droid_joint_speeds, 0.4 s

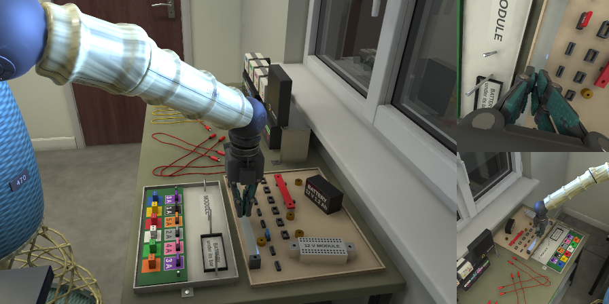R joints 129 8 46 98 -48 -56 -49, 715 78 60, -1 0 -100, 94 33 -1, 7. Torso joints 488. Base. Camera 804 -604 620, -15 84 -51, 98 18 0

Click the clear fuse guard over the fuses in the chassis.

[0.19, 0.09, 0.09, 0.06, 0.11, -0.17, -0.02, 1.00, -0.001, 0.000, 0.000, 0.000]
